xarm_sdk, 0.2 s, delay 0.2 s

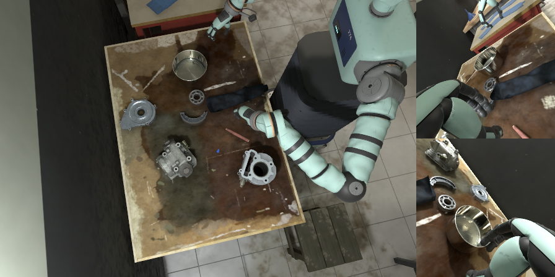R 514 -149 166, 1 0 -100, 94 34 1, 41, tips 13 13 104, 18 66 105, 3 66 105. L 461 219 173, 0 0 -100, -67 75 0, 25, tips 13 -21 104, 18 -59 105, 3 -58 105. Base. Camera 633 538 1145, -3 -26 -97, -100 10 1
right.set_servo_cartesian([513.6, -148.5, 166.1, 179.5, -0.1, 109.7])
right.set_gripper_position(430)
right.move_thumb(12.6, 12.8, 104.0)
right.move_index(17.6, 66.0, 104.9)
right.move_middle(3.0, 66.2, 104.9)
left.set_servo_cartesian([461.2, 219.4, 172.9, 180.0, -0.1, -138.3])
left.set_gripper_position(265)
left.move_thumb(13.0, -20.8, 104.1)
left.move_index(17.7, -58.7, 105.5)
left.move_middle(3.3, -58.3, 105.4)
base.move(0.0, 0.0, 0.0)

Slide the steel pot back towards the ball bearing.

right.set_servo_cartesian([458.3, -201.2, 210.4, 180.1, 0.0, 121.3])
right.set_gripper_position(467)
right.move_thumb(12.8, 11.6, 104.0)
right.move_index(17.6, 67.2, 104.9)
right.move_middle(3.0, 67.4, 104.9)
left.set_servo_cartesian([461.2, 219.3, 172.9, 180.0, -0.1, -138.3])
left.set_gripper_position(268)
left.move_thumb(13.1, -20.5, 104.1)
left.move_index(17.7, -58.7, 105.4)
left.move_middle(3.3, -58.5, 105.5)
